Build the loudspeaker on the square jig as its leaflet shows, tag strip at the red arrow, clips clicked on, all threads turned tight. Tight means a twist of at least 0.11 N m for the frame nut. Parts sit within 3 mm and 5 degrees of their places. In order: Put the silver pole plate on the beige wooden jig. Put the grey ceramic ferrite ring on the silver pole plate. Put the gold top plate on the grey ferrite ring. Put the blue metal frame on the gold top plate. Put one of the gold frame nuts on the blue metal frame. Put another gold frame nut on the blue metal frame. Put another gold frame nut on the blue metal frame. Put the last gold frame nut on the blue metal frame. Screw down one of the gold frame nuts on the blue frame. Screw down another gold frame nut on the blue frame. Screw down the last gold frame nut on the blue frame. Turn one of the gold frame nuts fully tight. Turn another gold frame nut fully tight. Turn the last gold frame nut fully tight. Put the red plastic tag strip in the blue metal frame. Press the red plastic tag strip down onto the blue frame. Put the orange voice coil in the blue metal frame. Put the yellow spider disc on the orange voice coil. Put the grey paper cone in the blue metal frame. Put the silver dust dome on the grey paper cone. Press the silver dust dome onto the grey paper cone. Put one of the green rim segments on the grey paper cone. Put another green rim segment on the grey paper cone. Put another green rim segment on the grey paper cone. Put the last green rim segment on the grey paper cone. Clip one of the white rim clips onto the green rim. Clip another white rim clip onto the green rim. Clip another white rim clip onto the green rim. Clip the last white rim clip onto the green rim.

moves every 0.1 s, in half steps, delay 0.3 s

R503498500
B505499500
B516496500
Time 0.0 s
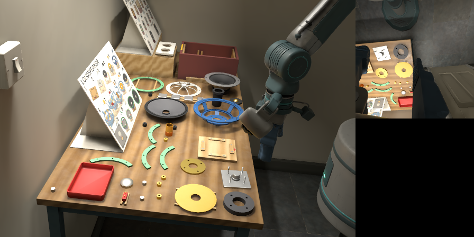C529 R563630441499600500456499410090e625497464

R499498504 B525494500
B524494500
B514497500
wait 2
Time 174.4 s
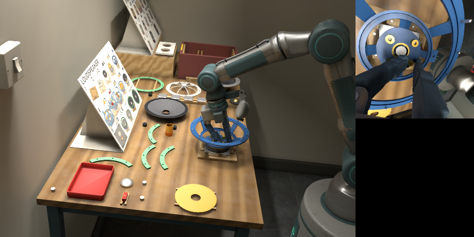C529 R557677530534594494593465485017e612570503

R503502500501500498484
R498506499
R494508501
R494508501
hold
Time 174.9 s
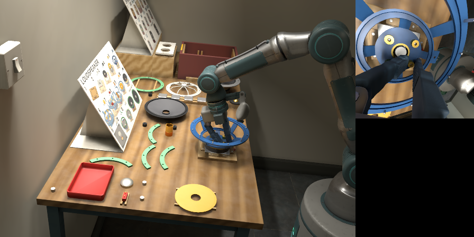C529 R557678530534594495593466484015e611570503

R496508499499500502500
hold
hold
R496508499502514501500
R496510499502530501500
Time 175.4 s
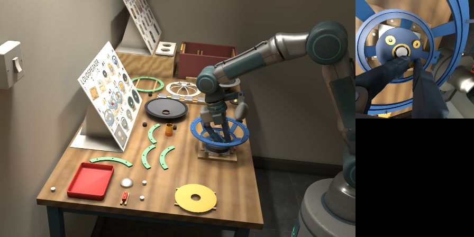C529 R557679530535593494592464485013e610571503

R494510498500538503500
R500498500500496500500
hold
hold
hold
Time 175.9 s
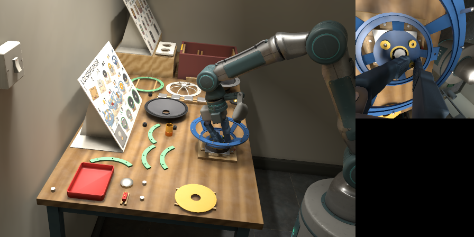C529 R557679530533594488588465469013e610571505

hold
R497506498500514503500
R494512498501530506500
R492512497500538503500
R492512497500540503500
R492512497502540501500
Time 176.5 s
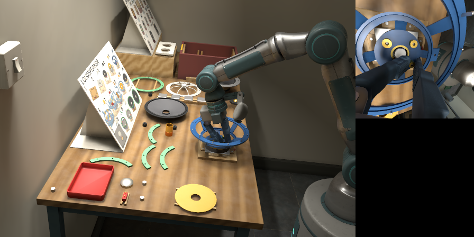C529 R557678530534594489589465471012e610571504

R492512497502538501500
R492512497499538502500
R493512499500538503500
R493512499502540501500
R493512499502538501500
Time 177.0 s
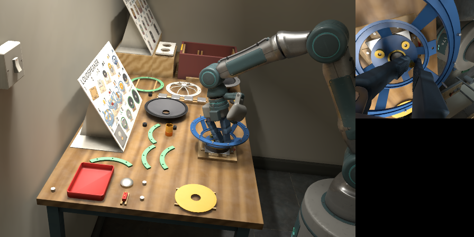C529 R556678529528594478574465442012e611571507

R494512501502524501500
hold
hold
R498506499502502501510
R500502497502502501504
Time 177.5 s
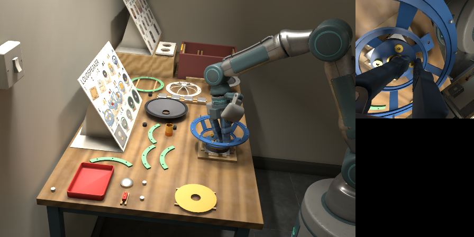C529 R556678529521594472556465425012e613570508

hold
hold
R503506500
R503504500499500502500
hold
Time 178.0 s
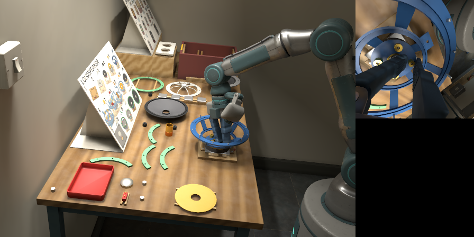C529 R555678529520594472555466424016e614569508

hold
R503498500
R503492500
R499480502
R495472504500504500500
R484472505500526500500
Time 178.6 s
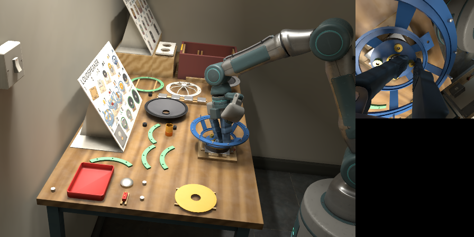C529 R556678529520594472555466424016e615569508

R471478505500550500500
R462486503500566500500
R459492501500574500500
R460496502500574500500
R466496501500566503500
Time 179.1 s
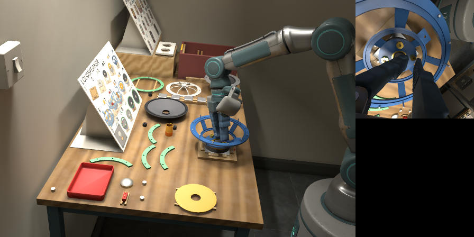C529 R552673530514594468540465415016e616569508

R480496500500540503500
R494496498
hold
hold
R501510496500500500500
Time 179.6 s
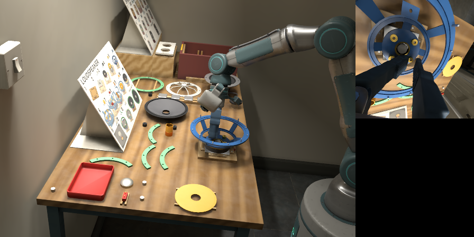C529 R542672531494594465486465407016e618568508

R502522494498500499500
R502522494
R501514496
R502510494
R502510494
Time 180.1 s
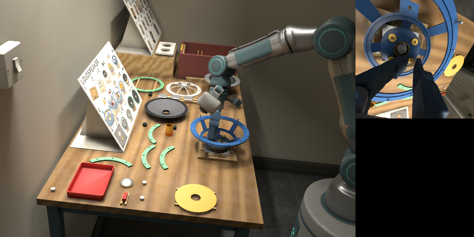C529 R542674530494594465485465408016e617568509

R501508496
R500506497
R501504498
R501504498500500500484
R503506502
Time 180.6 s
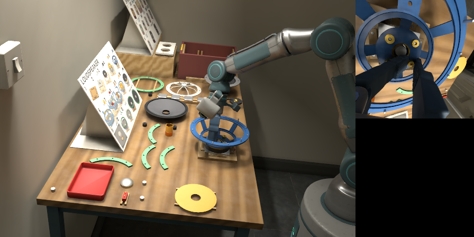C529 R542678529494593465485464408016e616569509

R502510507
hold
hold
hold
R501510506501516498500
